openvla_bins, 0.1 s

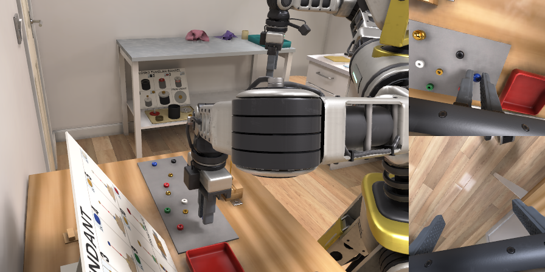R 211 -207 1130, -4 90 44, -26 41 -87, 110. L 3 160 732, -5 90 43, 38 42 -83, 13. Base. Camera 506, 4 -90 -44

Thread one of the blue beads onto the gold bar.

128 128 128 128 128 128 255 133 112 132 128 128 128 1 128 128 128
